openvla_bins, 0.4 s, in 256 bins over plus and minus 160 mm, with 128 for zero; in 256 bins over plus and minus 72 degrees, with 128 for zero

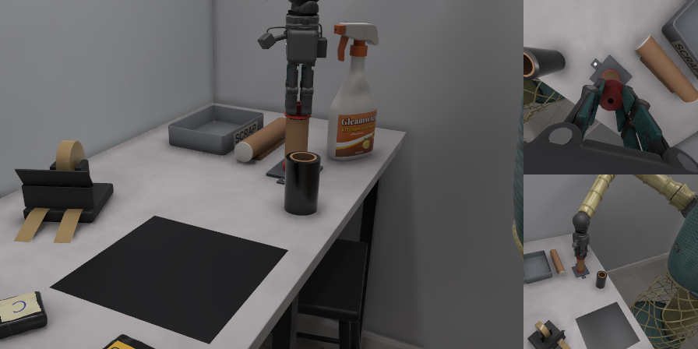R 74 -146 1089, -2 92 39, 0 -39 92, 30. Base. Camera 440, 2 -92 -39

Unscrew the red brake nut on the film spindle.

128 128 128 127 144 135 107 128 128 128
